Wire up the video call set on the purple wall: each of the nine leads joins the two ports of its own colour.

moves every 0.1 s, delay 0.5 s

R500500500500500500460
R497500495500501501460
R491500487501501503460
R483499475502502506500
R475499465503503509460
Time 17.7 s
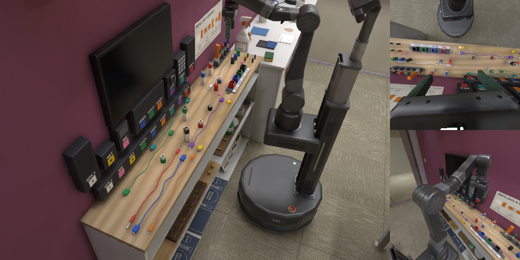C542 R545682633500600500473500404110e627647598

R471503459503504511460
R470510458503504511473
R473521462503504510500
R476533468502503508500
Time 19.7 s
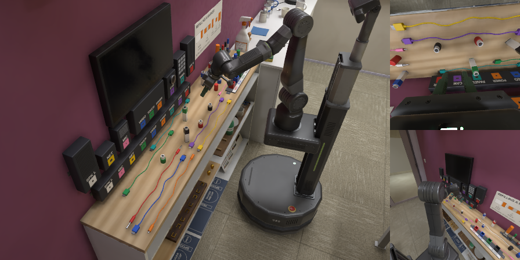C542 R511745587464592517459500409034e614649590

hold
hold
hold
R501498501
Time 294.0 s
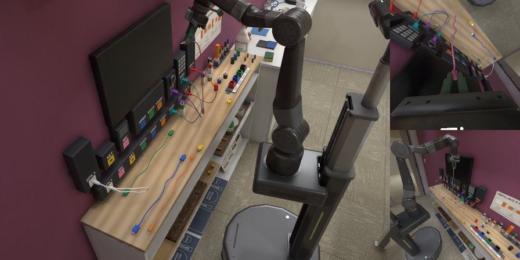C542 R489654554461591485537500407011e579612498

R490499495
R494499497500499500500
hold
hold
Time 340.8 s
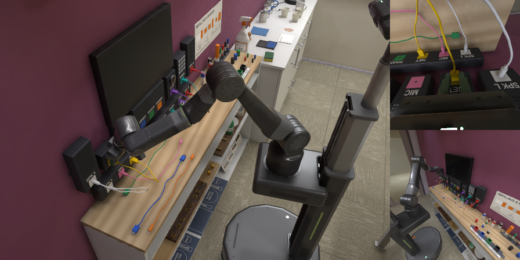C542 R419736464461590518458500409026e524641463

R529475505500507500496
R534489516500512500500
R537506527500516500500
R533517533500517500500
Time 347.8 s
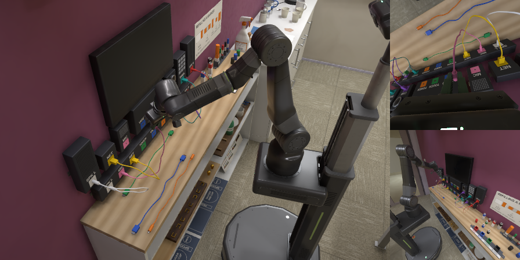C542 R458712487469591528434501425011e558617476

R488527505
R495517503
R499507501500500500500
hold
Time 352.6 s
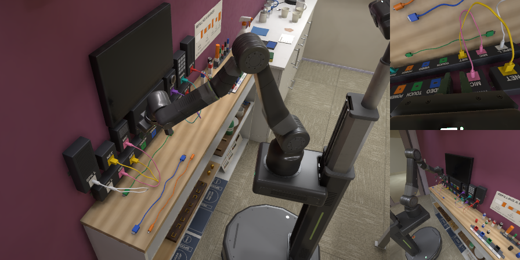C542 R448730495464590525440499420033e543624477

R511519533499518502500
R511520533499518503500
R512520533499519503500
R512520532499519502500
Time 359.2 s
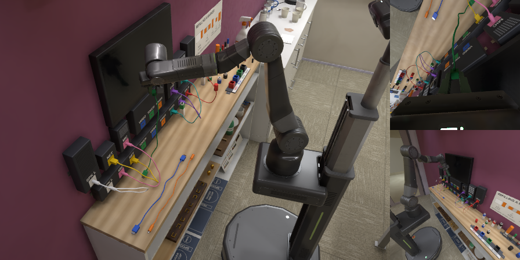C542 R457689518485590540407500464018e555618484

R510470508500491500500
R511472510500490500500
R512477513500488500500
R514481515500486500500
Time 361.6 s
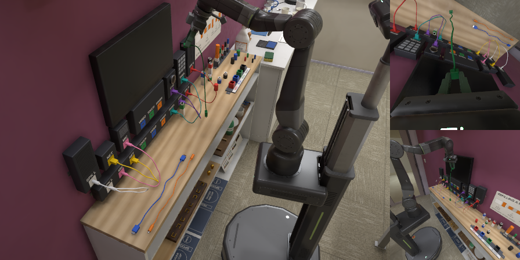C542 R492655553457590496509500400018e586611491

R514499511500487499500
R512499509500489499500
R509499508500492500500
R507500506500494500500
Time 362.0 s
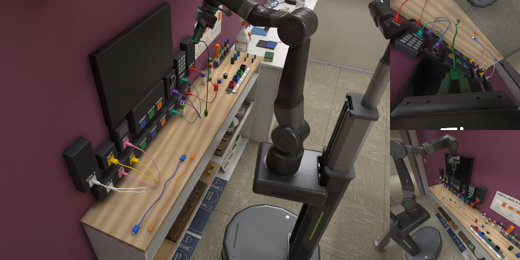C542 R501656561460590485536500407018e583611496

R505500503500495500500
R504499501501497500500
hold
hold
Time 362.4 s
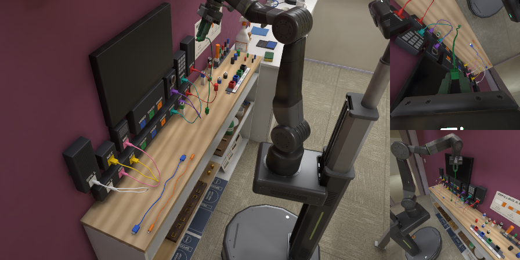C542 R506656566464591478552500415018e580613502

hold
hold
hold
hold
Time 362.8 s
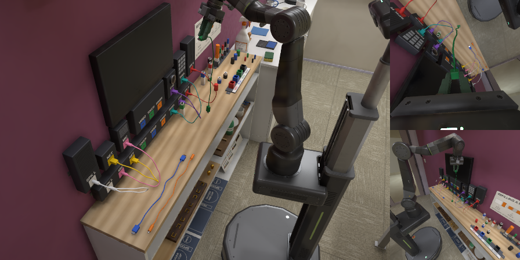C542 R508656568465591476557501418018e579613504

R500500498
hold
hold
hold
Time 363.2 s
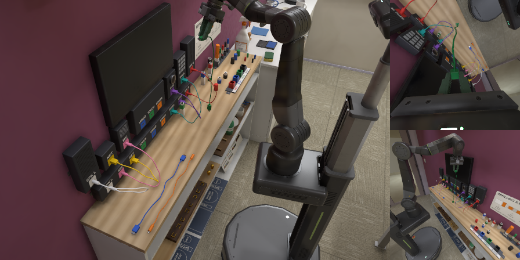C542 R508656568465591477557501418018e579613504

hold
hold
hold
hold
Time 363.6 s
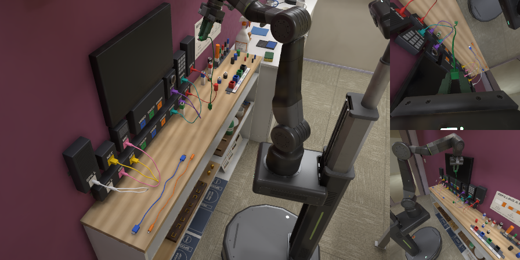C542 R508656568465591477557501418018e579613504

hold
hold
hold
hold
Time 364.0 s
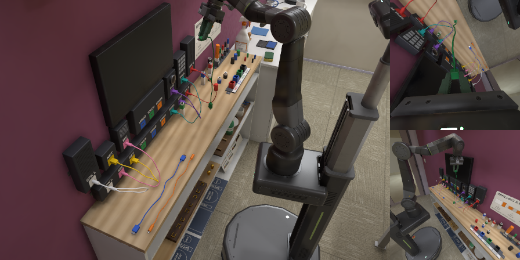C542 R508656568465591477557501418018e579613504

hold
hold
hold
hold
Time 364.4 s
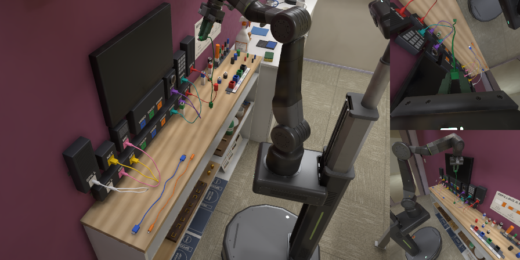C542 R508656568465591477557501418018e579613504

hold
hold
hold
hold
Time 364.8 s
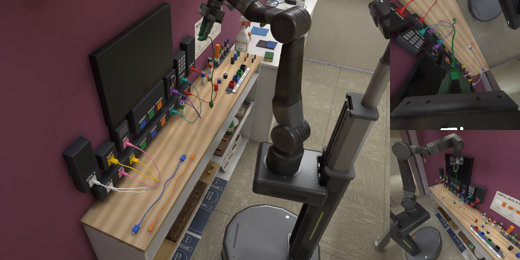C542 R508656568465591477557501418018e579613504

hold
hold
hold
hold
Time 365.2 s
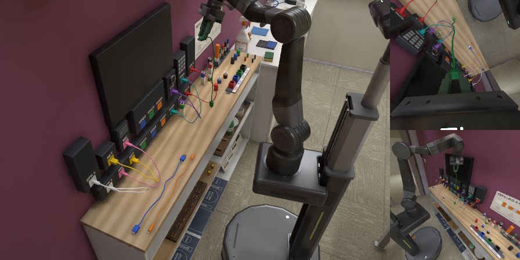C542 R508656568465591477557501418018e579613504

hold
hold
hold
hold
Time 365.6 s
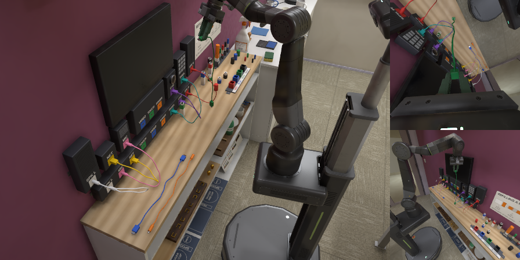C542 R508656568465591477557501418018e579613504

hold
hold
hold
R501502499
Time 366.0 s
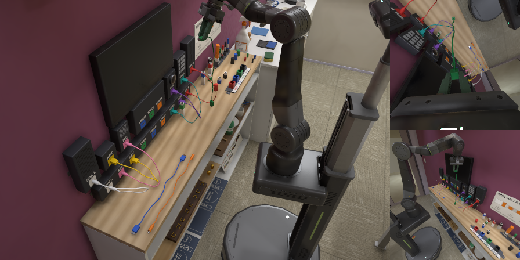C542 R508656568465591477557501418018e579613504

R501505499
R500510499
R500516498
R499521496
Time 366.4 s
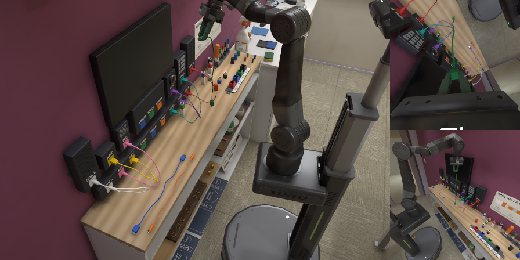C542 R508656568465591477557501418018e579613504

R497524494
R494526489500500500500
R492528484
R490530479
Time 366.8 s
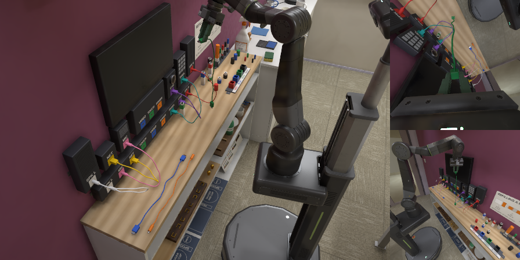C542 R508659568465591476557501418018e579613503

R487531475500501500500
R484530470499502500500
R481528466500502500500
R478526462500502500500
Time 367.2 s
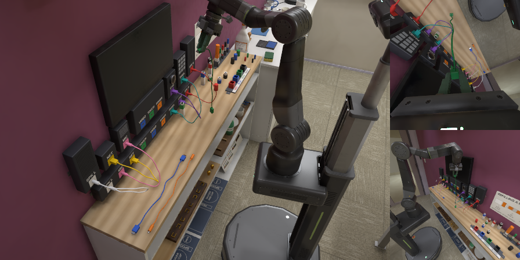C542 R505670565465591476557500418018e579613502

R475524460500503500500
R473524460500504500500
R472526461500505501500
R472529463500506501500
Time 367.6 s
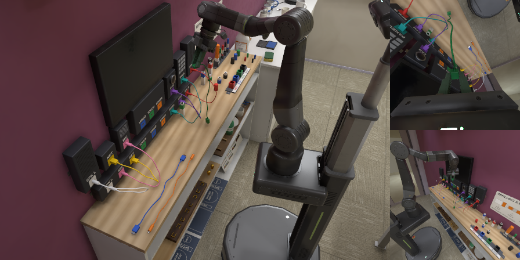C542 R499684553465590476555500417018e580612499

R472531466500507500500
R472533469499509500500
R473536471499511500500
R474538473500512501500
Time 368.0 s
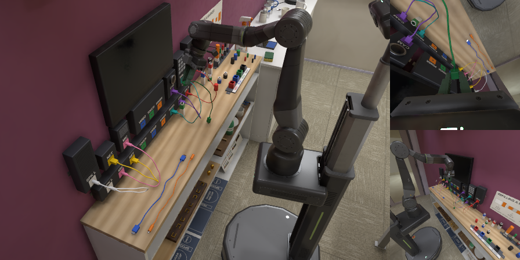C542 R488695537464591478551500414018e579612495

R475540475500513501500
R477541478500515500500
R479541481500516500500
R482540485500517501500
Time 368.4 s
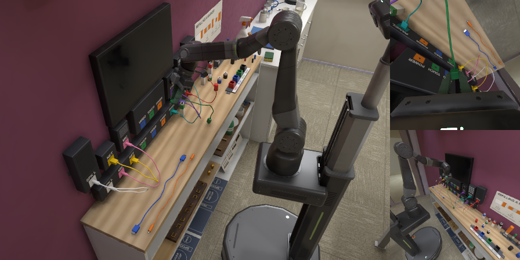C542 R475709523462591482541499409018e572613493

R485539488500518501500
R487536491500519500500
R489534493500519500500
R491532496500518500500
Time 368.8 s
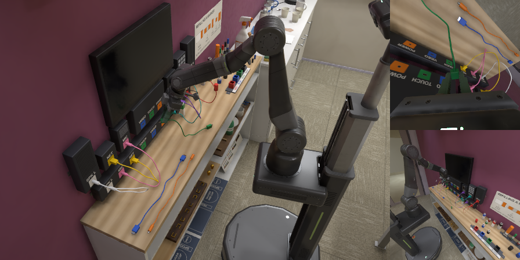C542 R465727512459591491521500402018e560616491

R494530499500517501500
R495526501500515501500
R497522501500513500500
R498518502500511500500
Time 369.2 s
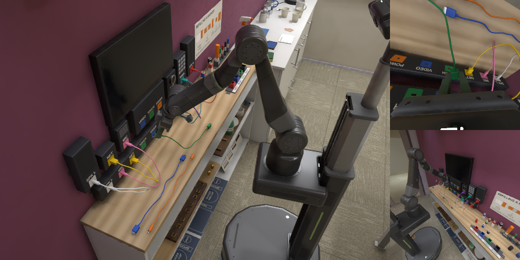C542 R458742508458591501498500400018e546623488

R499516502500509501500
R499513502499507501500
R499510502499505500500
R500507502500503500500
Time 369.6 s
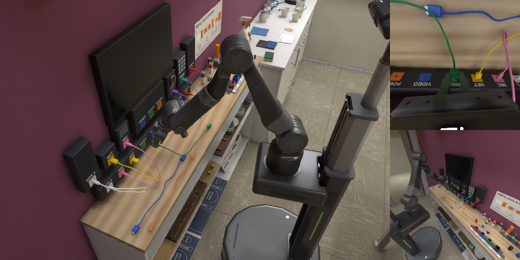C542 R454756507460591512471500404018e534630485

R500504501
R501501500
hold
hold
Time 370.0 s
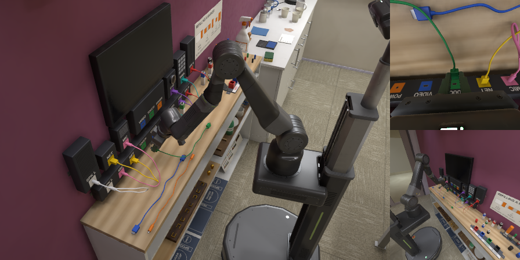C542 R453763508461591517460499409018e528634485

hold
hold
hold
R501499501
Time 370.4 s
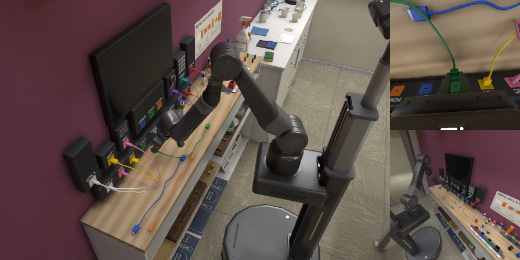C542 R453765508462591518458500409018e526636485

hold
R501499501
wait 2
R495499504
R488499508
R485500510501501500500
R485500509
R489498506
R495498503
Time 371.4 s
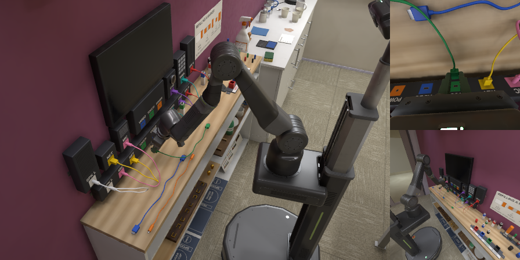C542 R453765508462591517458500409018e526636485

R498499502
R497499502
R494499503
R492500504
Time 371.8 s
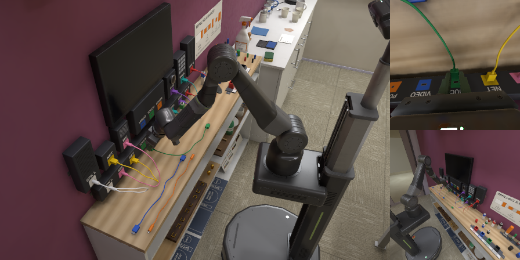C542 R447765512462591518457500410018e523638486

R488499506
R484499509500500501500
R483499509
R484499508
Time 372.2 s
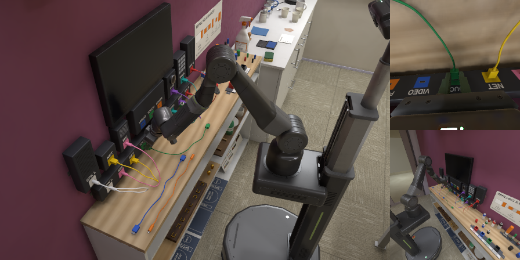C542 R445764513462590519457500410018e522639487

R494500503
R498500501
R499500501
hold
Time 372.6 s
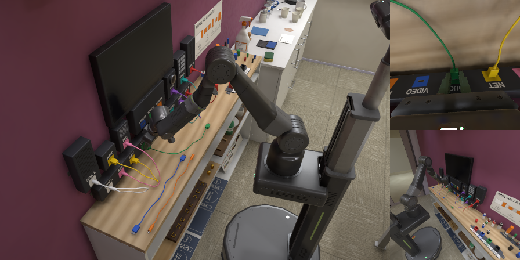C542 R444764513464592517457500410018e521641487

hold
R500500501
R500500501500500501510
hold
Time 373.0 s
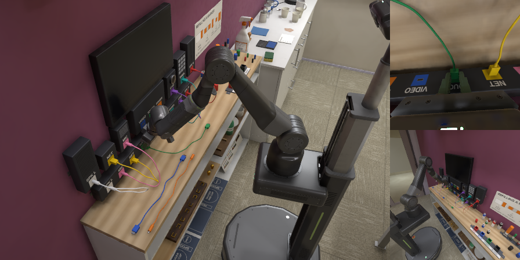C542 R442764514463591518457500410018e521641487

hold
hold
hold
hold
